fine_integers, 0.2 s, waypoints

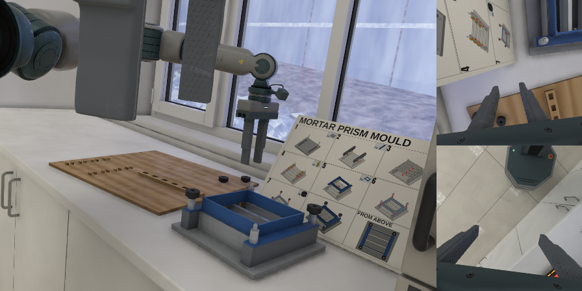R 496 -163 347, 0 0 -100, 0 100 0, 128. L 467 691 127, 1 0 -100, -55 -83 -1, 43. Base. Camera 575 -384 361, -19 96 -19, 97 21 13
49569,-16346,34695,-2,-31390,3,12800,46745,69072,12702,-30038,9060,-207,4273,0,0,0

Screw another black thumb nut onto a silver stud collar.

49552,-16347,34715,-4,-31405,4,12800,42197,75159,11778,-31300,2071,-69,4273,3,1,-2
